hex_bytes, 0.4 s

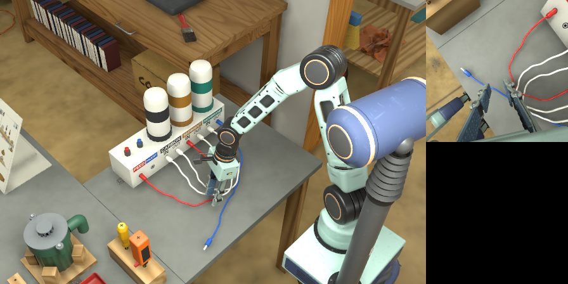R -3 1322 1002, -19 98 -8, -42 -1 91, 36. Base. Camera 1422, 0 73 68, 100 0 0

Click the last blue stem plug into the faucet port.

A4045C8B48C08144B7BE0800800800
